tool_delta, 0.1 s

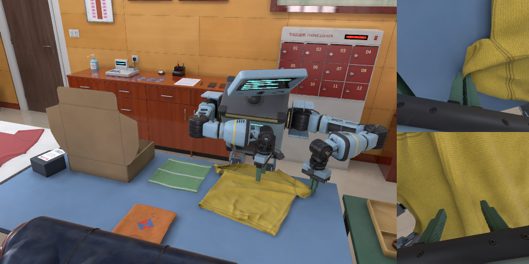R 304 727 1130, -1 100 0, -50 0 -87, 65. L 525 755 1052, 0 100 -1, -60 1 80, 4. Base. Camera 1536, 0 41 91, 100 -1 0

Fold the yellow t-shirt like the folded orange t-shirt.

R500500527500500500500 L500500500500500500496 B500500500
